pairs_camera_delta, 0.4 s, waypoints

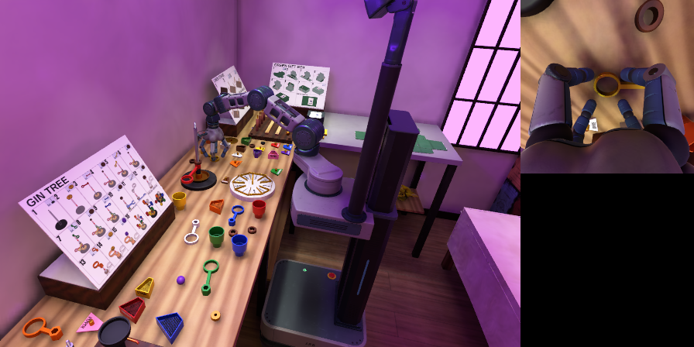R -246 -102 1653, -4 86 51, -1 -51 86, 66, tips 0 -43 158, 43 0 158, 0 42 157, -43 0 157. Base. Camera 802, 4 -86 -51

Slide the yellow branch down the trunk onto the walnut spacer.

position x=-1 y=+15 z=+9 rotation rx=-0.1 ry=+0.4 rz=+0.4 grip=-1 thumb thumb_x=+0 thumb_y=+0 thumb_z=+0 index index_x=+0 index_y=+0 index_z=+0 middle middle_x=+0 middle_y=+0 middle_z=+0 ring ring_x=+0 ring_y=+0 ring_z=+0 | base forward=+0 left=+0 turn_left=-0.1
